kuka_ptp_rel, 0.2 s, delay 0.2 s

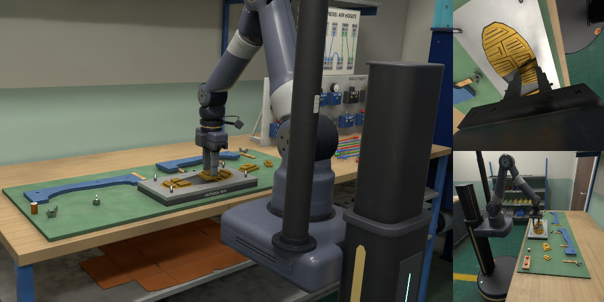R joints 0 30 108 0 42 96, 421 1 73, 0 0 -100, -100 10 0, 32. Torso joints 522. Base. Camera -616 796 457, 75 -62 -24, -63 -78 4

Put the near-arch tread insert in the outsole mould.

PTP_REL {A1 -0.06, A2 0.01, A3 0.11, A4 0.00, A5 -0.12, A6 0.06}
GRIP(21.0)
